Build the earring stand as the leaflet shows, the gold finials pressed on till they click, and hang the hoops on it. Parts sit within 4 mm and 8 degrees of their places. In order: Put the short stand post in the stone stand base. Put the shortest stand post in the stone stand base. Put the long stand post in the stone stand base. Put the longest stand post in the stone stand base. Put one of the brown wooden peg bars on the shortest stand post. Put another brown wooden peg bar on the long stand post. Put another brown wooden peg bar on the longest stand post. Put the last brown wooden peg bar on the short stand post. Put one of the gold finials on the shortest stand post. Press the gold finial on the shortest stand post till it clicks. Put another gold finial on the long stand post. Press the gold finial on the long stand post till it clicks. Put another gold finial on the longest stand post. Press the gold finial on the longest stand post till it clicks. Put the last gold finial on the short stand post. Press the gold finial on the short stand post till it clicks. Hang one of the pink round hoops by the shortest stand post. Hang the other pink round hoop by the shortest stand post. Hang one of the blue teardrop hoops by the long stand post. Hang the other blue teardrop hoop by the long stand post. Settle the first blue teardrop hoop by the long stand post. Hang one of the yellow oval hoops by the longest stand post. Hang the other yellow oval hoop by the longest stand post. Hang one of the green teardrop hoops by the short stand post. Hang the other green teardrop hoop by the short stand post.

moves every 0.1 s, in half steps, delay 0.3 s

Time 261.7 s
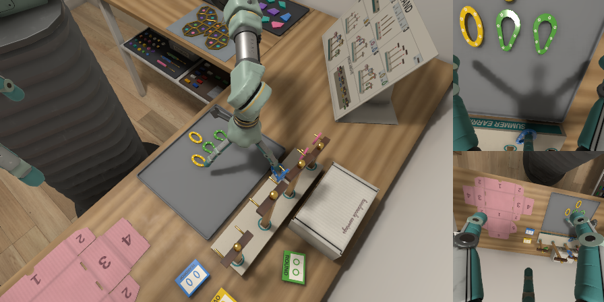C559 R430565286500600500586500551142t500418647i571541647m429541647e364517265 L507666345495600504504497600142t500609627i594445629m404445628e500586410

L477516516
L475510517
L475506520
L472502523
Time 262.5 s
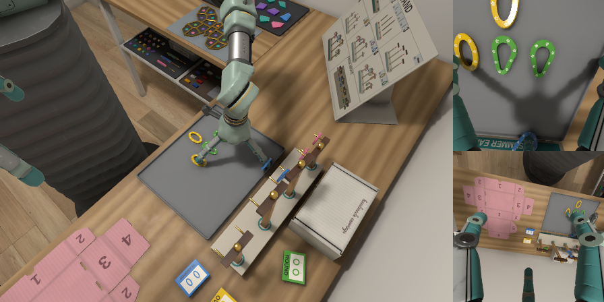C559 R430565286500600500586500551142t500418647i571541647m429541647e364517265 L500671350494600504504497600142t500609627i594445629m402443626e499586414

L472498523m503502502
L471498521m500500499
L474496521
L479492516m497498498
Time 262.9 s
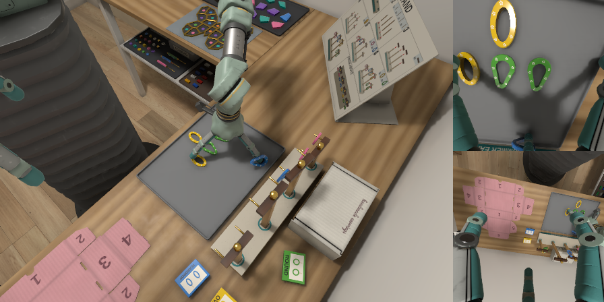C559 R430565286500600500586500551142t500418647i571541647m429541647e364517265 L495671354494600504504496600142t500609627i594445629m405446629e499586417

L487484509m496497497
L493464504
L497446500
L497434500m501501501
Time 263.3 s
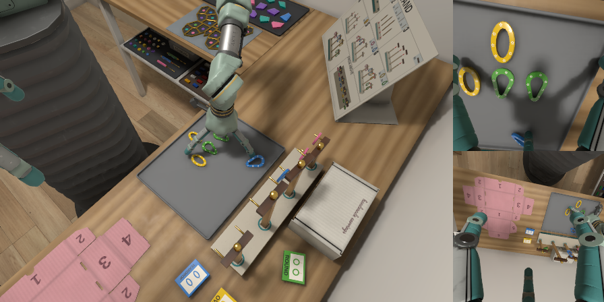C559 R430565286500600500586500551142t500418647i571541647m429541647e364517265 L491671358493600504504496600142t500609627i594445629m407446630e498585420

L497436500
L499454501
L499474501
hold
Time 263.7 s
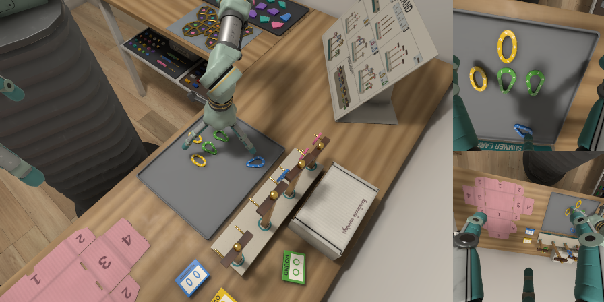C559 R430565286500600500586500551142t500418647i571541647m429541647e364517265 L491665358493600504504496600142t500609627i594445629m404444628e500581421

hold
hold
Li501500499
Lt500496504i498502503m503502503
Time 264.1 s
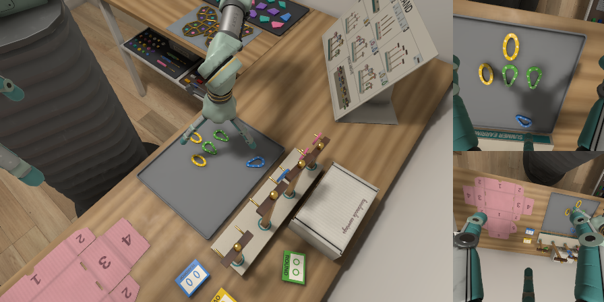C559 R430565286500600500586500551142t500418647i571541647m429541647e364517265 L491659358493600504504496600142t500609627i594445629m405445629e501577422

Lt500488510i490506508m511506509
Lt500479516i482510514m519511514
Lt500478515i479512514m521512514
Lt500484510i485509510m515509510
hold
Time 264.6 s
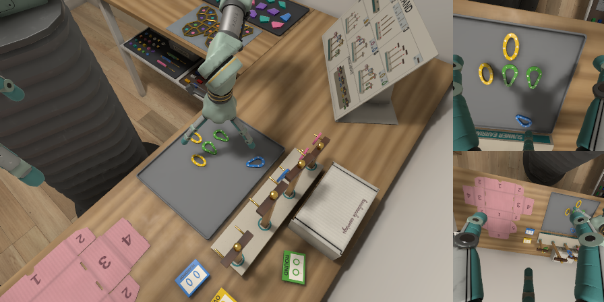C559 R430565286500600500586500551142t500418647i571541647m429541647e364517265 L491659358493600504504496600142t500602634i589449634m410448634e501577422

hold
hold
L507496493500492497500t500496500i495502500m505502500
L521496484500482497500t500488500i489506500m511506500
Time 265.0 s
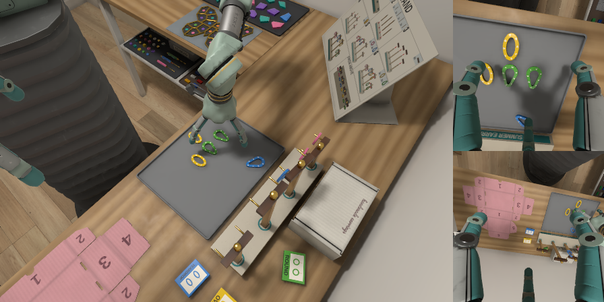C559 R430565286500600500586500551142t500418647i571541647m429541647e364517265 L491659358493600504504496600142t500583646i572459646m428459646e501577422

L537496475500470494500i489506500
L545496470500464494500t500490500i490506500m510506500
L548496467500460494500t500493500i490506500m510506500
L550494466499458496500t500494500i490506500m510506500
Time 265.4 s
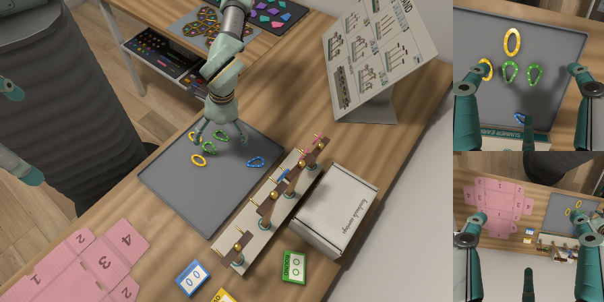C559 R430565286500600500586500551142t500418647i571541647m429541647e364517265 L493659357494600504498496600132t500574647i564463647m436463647e501578422

L551492464499458496500t500495500i490506500m510506500
L551490464499458496500t500494500i490506500m510506500
L553488463499458496500t500493500i490506500m510506500
L554486461500458494500t500492500i490506500m510506500
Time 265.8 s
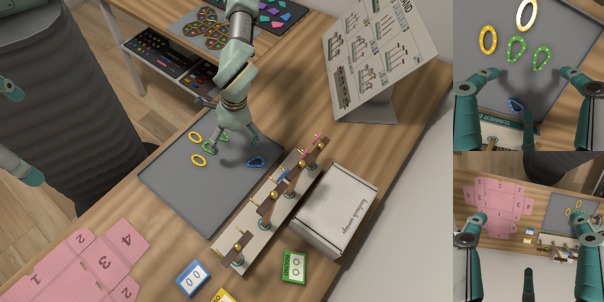C559 R430565286500600500586500551142t500418647i571541647m429541647e364517265 L501659351496600503475496597107t500565647i552470647m448470647e502579417

L556486460500458494500t500491500i490506500m510506500
L554488461499460496500t500491500i490506500m510506500
L548494467497464494500t500491500i489506500m511506500
L538498473497468494500t500490500i489506500m511506500
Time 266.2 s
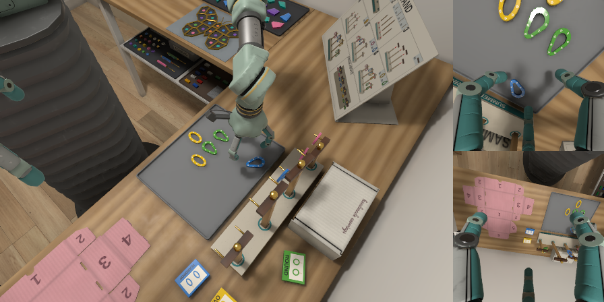C559 R430565286500600500586500551142t500418647i571541647m429541647e364517265 L511657344497600502453497588084t500556647i540477647m459477647e502580412

L522500483t500488500i490506500m511506500
Lt500488500i495503500m505503500
L501496499499496499500t500487500i496502500m504503500
Li499501500m501501500
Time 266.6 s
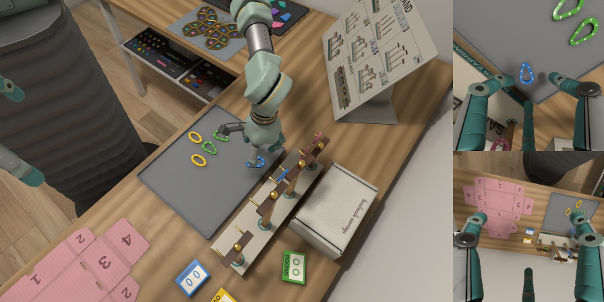C559 R430565286500600500586500551142t500418647i571541647m429541647e363517265 L519657338500600501435499576058t500544647i528484647m471483647e502581406

Lt500497499i493504498m507504498
Lt500496500i499501500m501500500
L496508501t500497499i497502499m503501499
L494528503t500493498i495503498m505503498
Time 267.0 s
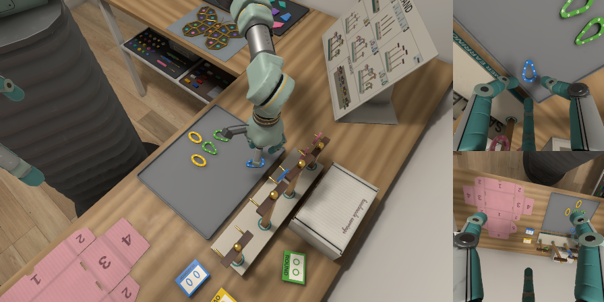C559 R430565286500600500586500551142t500418647i571541647m429541647e363517265 L520657338500600500433500574041t500530647i524486647m476487647e502582405

L494544503500498500500t500499500i500499500m499500500
L496550504t500499501i503498501m497499501
L497542503
L497534503
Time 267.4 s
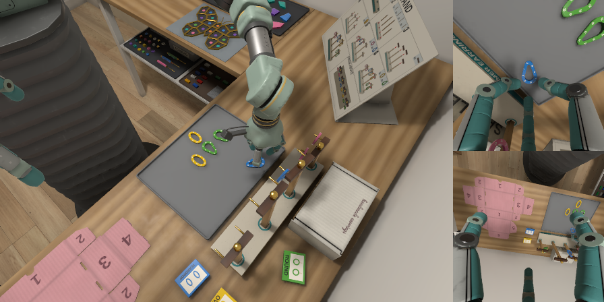C559 R430565286500600500586500551142t500418647i571541647m429541647e363517265 L520660338500600500433500574030t500526645i519489645m481489645e502583405

L497520500
L497510500
hold
hold
